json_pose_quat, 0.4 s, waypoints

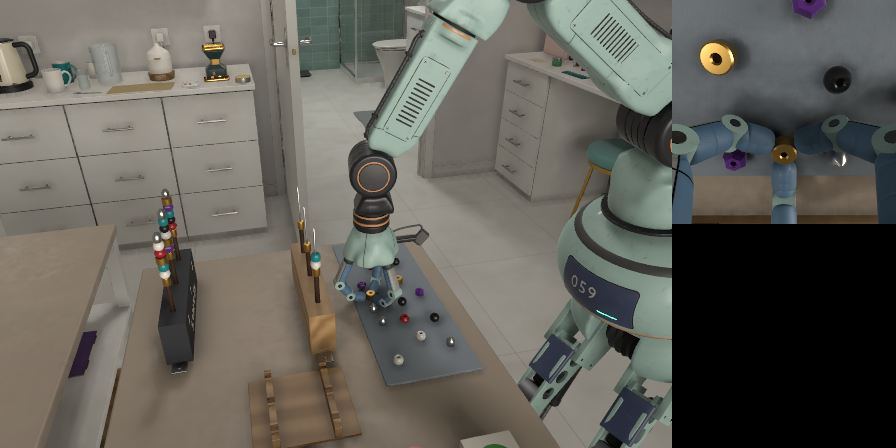R 419 -179 -1, 0 0 -100, 73 68 0, 17, tips 0 -16 133, 15 8 133, -14 8 133. Base. Camera 816 456 562, -41 -78 -48, -88 48 -3
{"arm": {"position": [0.419, -0.179, -0.001], "rotation": [0.002, 0.398, 0.918, 0.001], "gripper": 0.017, "thumb": [0.000, -0.016, 0.133], "index": [0.015, 0.008, 0.133], "middle": [-0.014, 0.008, 0.133]}, "base": [0.000, 0.000, 0.000]}

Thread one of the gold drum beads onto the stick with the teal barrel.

{"arm": {"position": [0.419, -0.179, -0.003], "rotation": [0.001, 0.398, 0.917, 0.001], "gripper": 0.000, "thumb": [0.000, -0.013, 0.131], "index": [0.009, 0.005, 0.130], "middle": [-0.008, 0.005, 0.130]}}
